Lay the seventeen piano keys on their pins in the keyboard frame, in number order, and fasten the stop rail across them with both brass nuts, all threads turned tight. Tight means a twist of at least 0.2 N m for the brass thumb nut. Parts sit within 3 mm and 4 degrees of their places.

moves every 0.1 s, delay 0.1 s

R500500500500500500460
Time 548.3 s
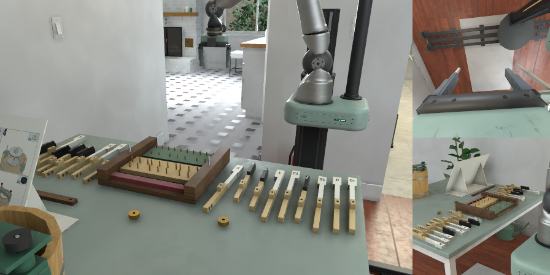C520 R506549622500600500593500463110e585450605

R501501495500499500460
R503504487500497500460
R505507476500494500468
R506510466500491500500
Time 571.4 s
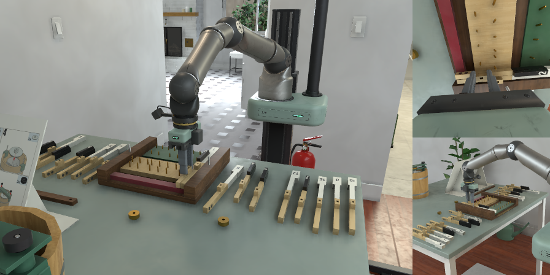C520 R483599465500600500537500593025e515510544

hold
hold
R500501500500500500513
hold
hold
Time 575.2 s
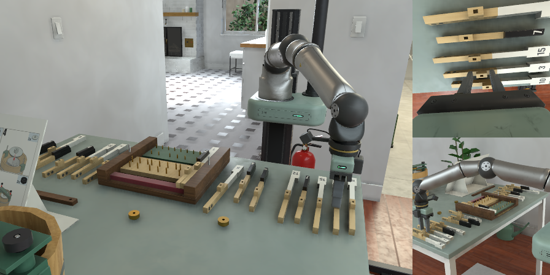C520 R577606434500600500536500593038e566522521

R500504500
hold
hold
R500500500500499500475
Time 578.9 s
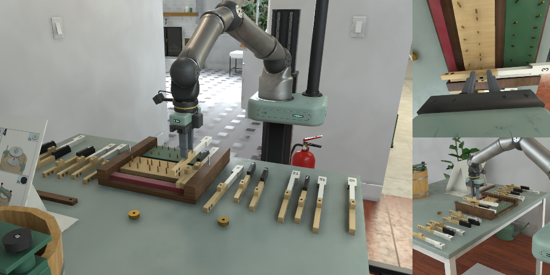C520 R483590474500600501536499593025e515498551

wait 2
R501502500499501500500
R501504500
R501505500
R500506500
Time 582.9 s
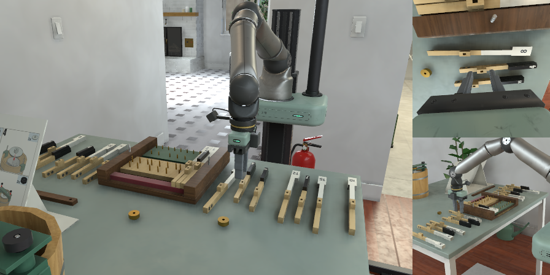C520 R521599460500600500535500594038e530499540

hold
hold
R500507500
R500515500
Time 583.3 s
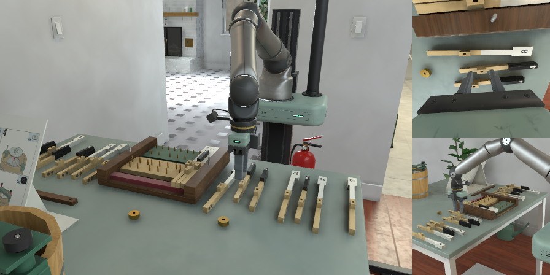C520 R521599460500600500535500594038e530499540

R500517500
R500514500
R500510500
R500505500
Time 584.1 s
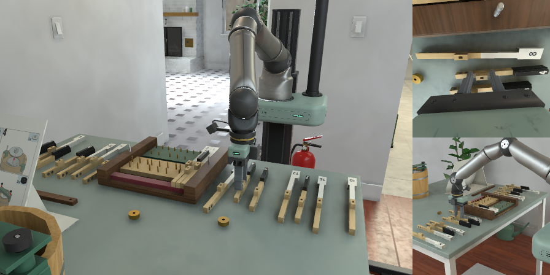C520 R521607460500600500535500594036e530503538

hold
R500500500
R500497500
R500490500
R500481500
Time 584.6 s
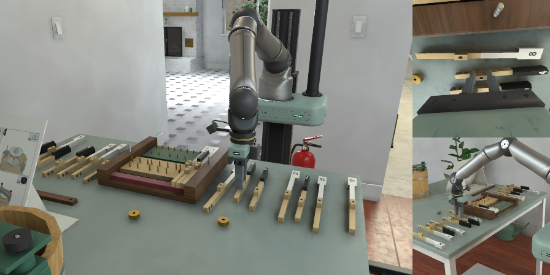C520 R521606460500600500535500594025e530502538

R499471500
R494464501501500500500
R484462503
R474467504
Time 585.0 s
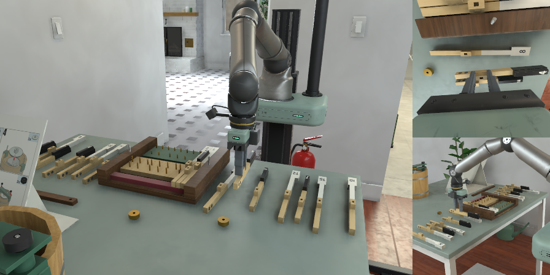C520 R519593460500600500534500594025e530495542

R464478506500501500500
R458489507
R454496508
R454499508500501500500
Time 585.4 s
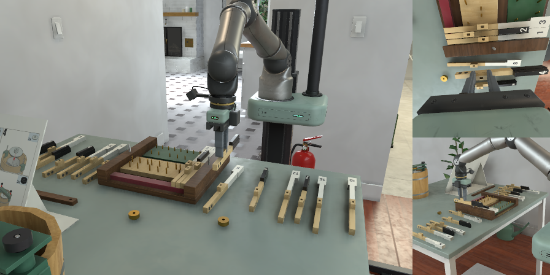C520 R505584462500600500535500594025e525495545

R455501508
R457503507
R463507506
R473512504
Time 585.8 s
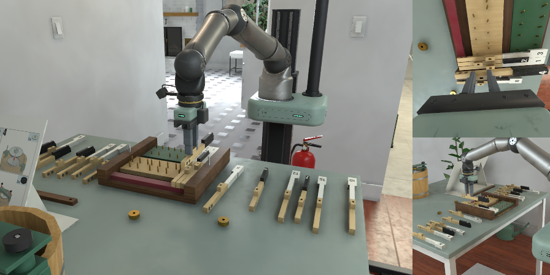C520 R485585466500600500536500593025e517502547

R485513503
R495511501
R499505500
hold
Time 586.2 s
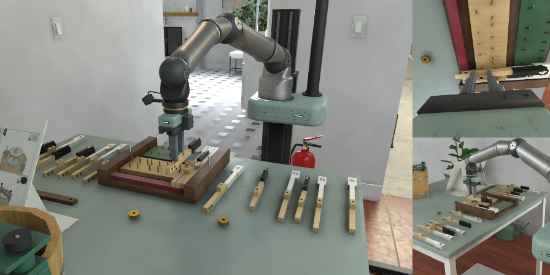C520 R477590467500600500536500593025e514507546

hold
hold
R500502500
R501504501500501499500
R501506501
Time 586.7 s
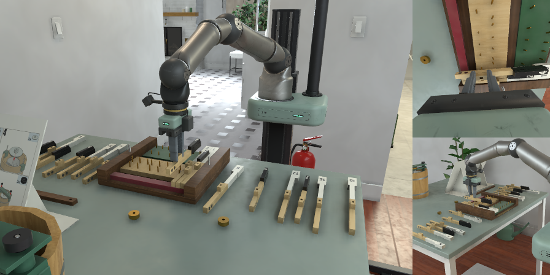C520 R477590467500600500536500593025e514508546

R500506500
R500505500
R500505500
R500505500
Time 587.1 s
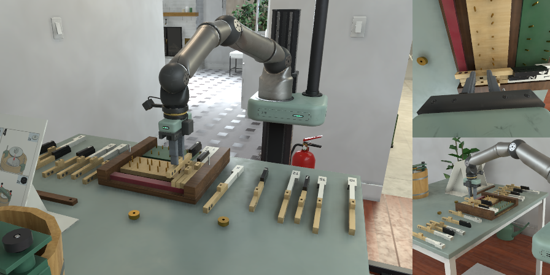C520 R477593467501600500537500593025e514509546

R500505500
R500505500
R500506500
R500506500
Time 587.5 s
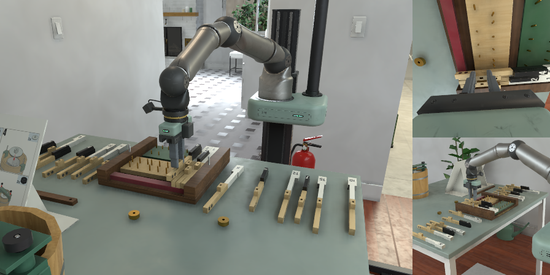C520 R477595467501600500537500593025e513510546

R500505500
R500505500
R500505500
R501505500
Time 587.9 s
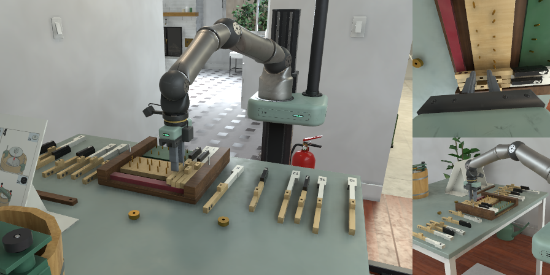C520 R477598467501600500537500593025e513511545

hold
hold
R500501500500500500513
hold
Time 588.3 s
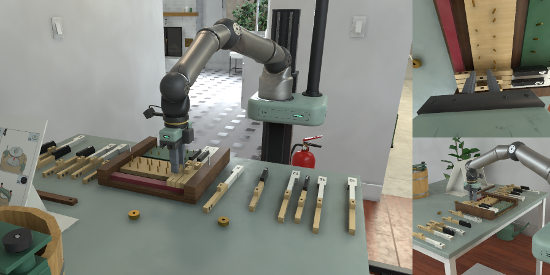C520 R477599467501600500537500593025e513511545

hold
hold
R500499500
R500493500
R501484500
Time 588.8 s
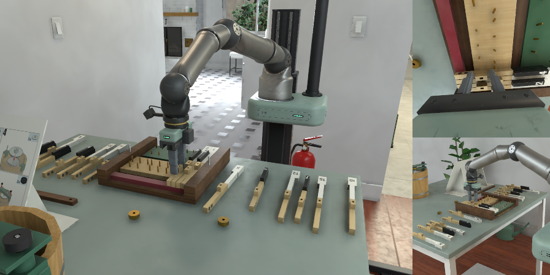C520 R477599467501600500537500593038e513512545

R506480501
R512482503
R517487505500499500500
R521493506
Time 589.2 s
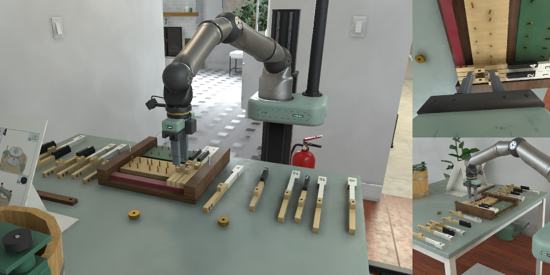C520 R480592468500600500537500593038e515505547

R515497504
R506499502
hold
hold
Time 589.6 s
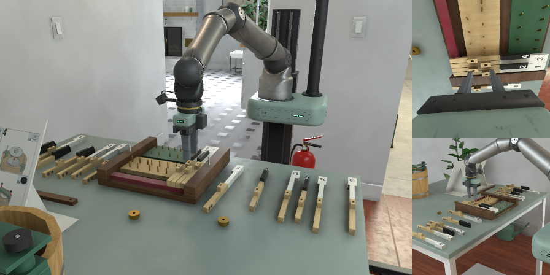C520 R486590470500600500536500593038e517499549

hold
B500495500
B500487500
B500476499
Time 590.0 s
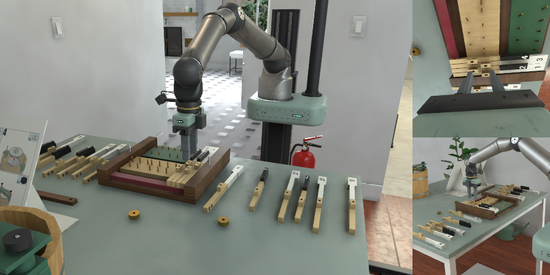C520 R485590470500600500536500593038e516499549

B500466499
B499456499
B499449499
B500443499
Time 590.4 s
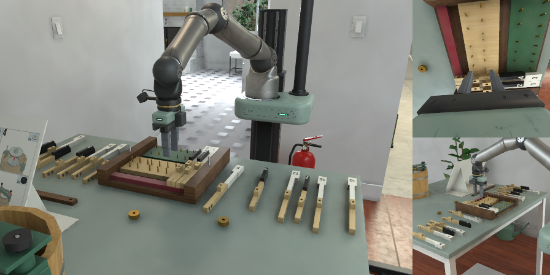C520 R469590477500600500536500593038e502499555

B500439499
R500500500 B500436498
B499435498
B499436499
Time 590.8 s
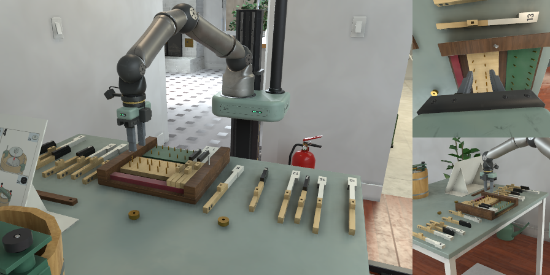C520 R442590487501600500537500593038e477499564

B501440499
B500444499
B499450499
B500457499
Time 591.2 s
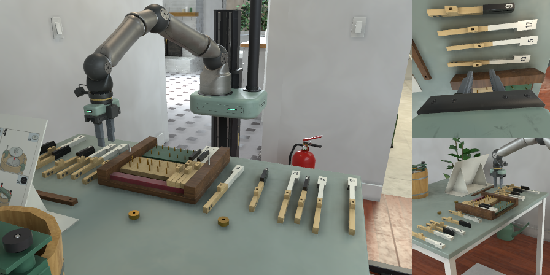C520 R417590497501600500537500593038e451499575

B500466499
B500476499
B501487499
hold
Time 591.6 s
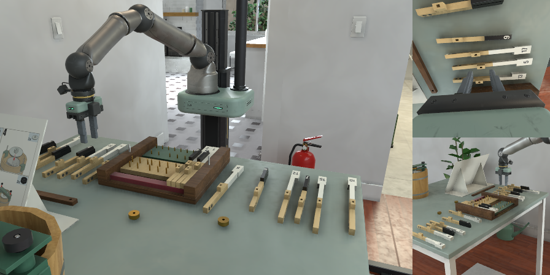C520 R404590502501600500537500593038e436499581

hold
hold
hold
hold
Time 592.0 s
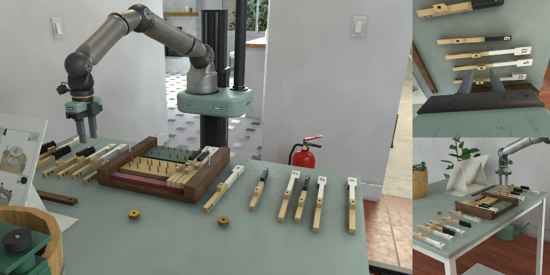C520 R403590502501600500537500593038e435499581

hold
R502514499
R504527499500499500500
R504532498
R503530499500499500500
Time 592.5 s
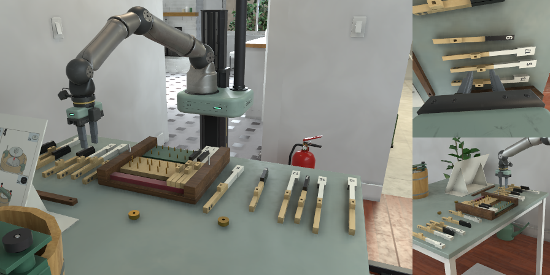C520 R404596502501600500537500593038e435502580

R501523499
R500515500
R500508500
R500505500
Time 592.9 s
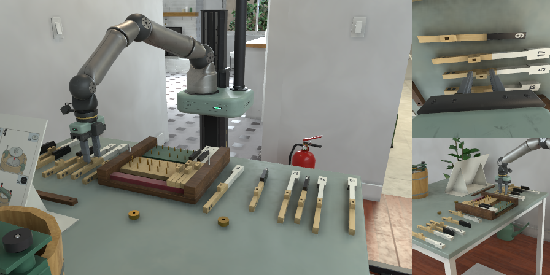C520 R405606502501600500536500593038e434507577

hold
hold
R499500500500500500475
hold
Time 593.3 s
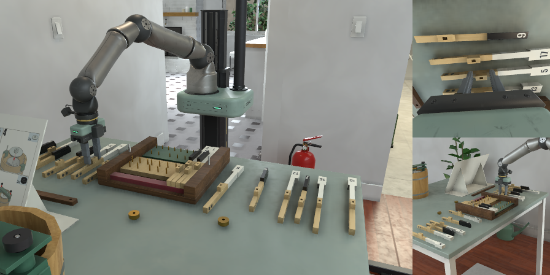C520 R405607502501600500536500593038e434508577

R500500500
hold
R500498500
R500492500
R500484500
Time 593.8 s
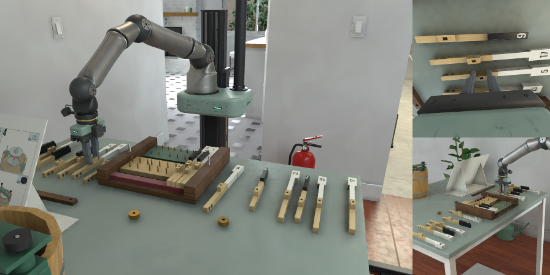C520 R405607502501600500536500593025e434508577

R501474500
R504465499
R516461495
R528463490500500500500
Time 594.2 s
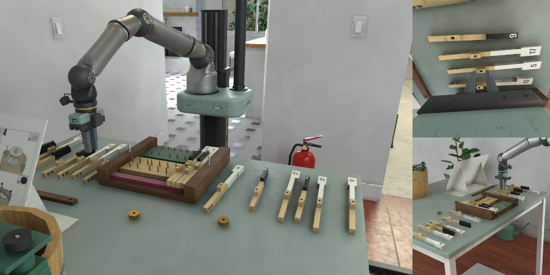C520 R405596501500600500536500593013e435502579

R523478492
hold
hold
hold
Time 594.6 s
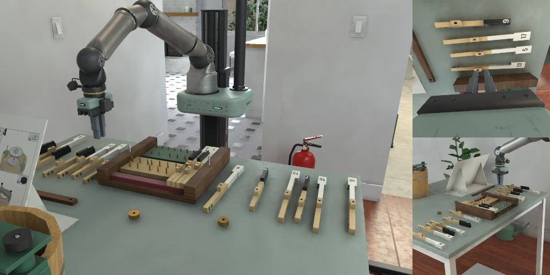C520 R414586499500600500536500593013e440496579

R499501500500500500525
R495507502
R490513503
R483519505
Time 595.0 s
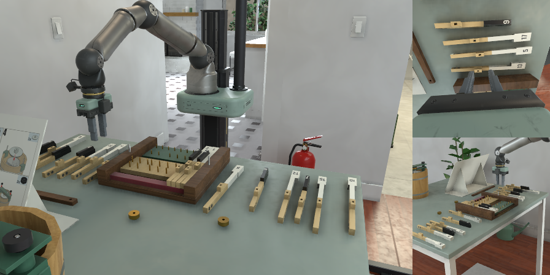C520 R412588499500600500536500593038e439498579

R478522507
R485522505
R495519502
R499511500
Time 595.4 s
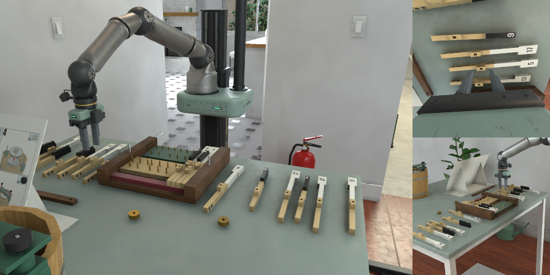C520 R405596501501600500536500593038e435502579

hold
hold
hold
R501509500
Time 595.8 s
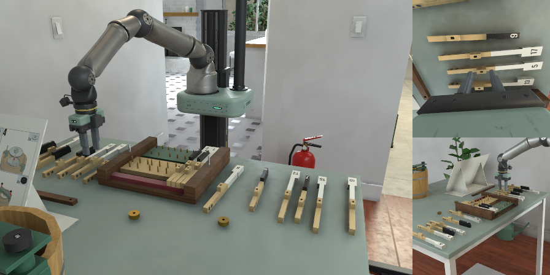C520 R405599501500600500536500593038e435504578

R501517500
R500517500
R500513500
R500508500
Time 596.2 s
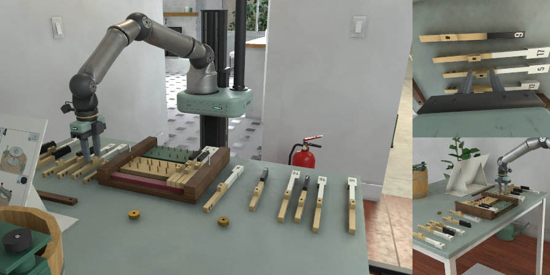C520 R405605501500600500536500593038e434507577

R500505500
R500502500
hold
R500500500500499501475
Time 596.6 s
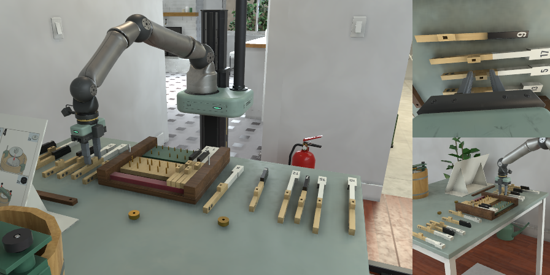C520 R405607501500600500536500593038e434508577

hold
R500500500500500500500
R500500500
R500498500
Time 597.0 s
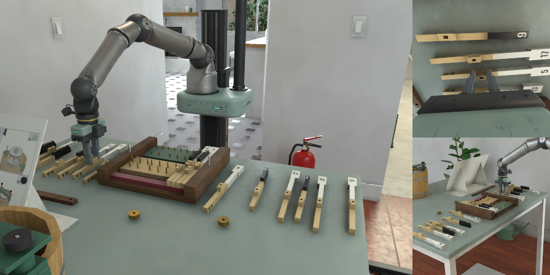C520 R405607501500600500535500593025e434508577

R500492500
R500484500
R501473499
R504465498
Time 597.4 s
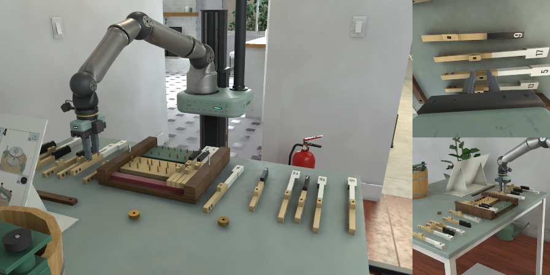C520 R405602501500600500536500593025e435506577

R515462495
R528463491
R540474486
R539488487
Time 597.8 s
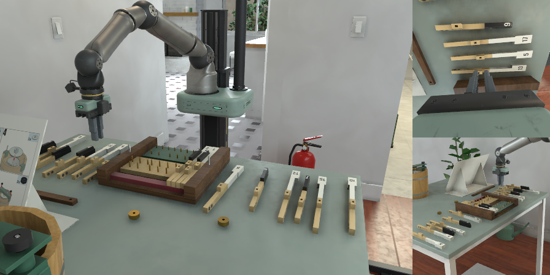C520 R414586498500600500536500593013e440496579

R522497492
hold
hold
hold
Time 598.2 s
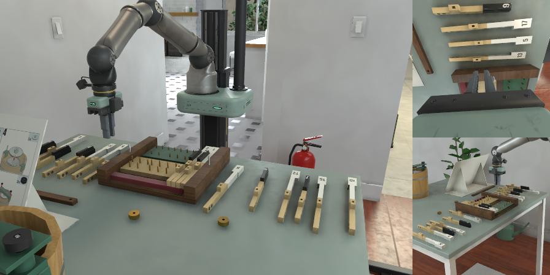C520 R422584495500600500536500593013e445494577

R499500500500500500525
R492503503
R484506506
R477511508500501500500
